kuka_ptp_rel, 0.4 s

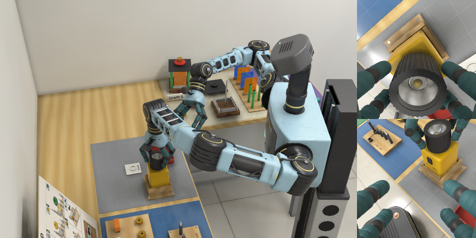R joints 36 86 -32 131 -60 52 -111, 399 -160 203, 22 74 -64, 86 -46 -24, 57, tips 19 -37 131, 19 37 131, -19 36 131, -19 -36 131. L joints 108 3 -109 69 -66 81 38, 507 -28 149, 0 0 -100, 92 -38 0, 53, tips 19 34 131, 19 -35 131, -19 -35 131, -19 34 131. Torso joints 643. Base. Camera 379 1243 1302, 3 -79 -61, -100 -3 -1

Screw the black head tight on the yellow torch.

R: PTP_REL {A1 0.04, A2 -0.05, A3 0.03, A4 -0.03, A5 -0.01, A6 0.07, A7 0.05}
R: GRIP(57.2)
L: PTP_REL {A1 2.93, A2 -1.20, A3 -4.52, A4 -0.16, A5 4.86, A6 -2.68, A7 36.07}
L: GRIP(52.9)
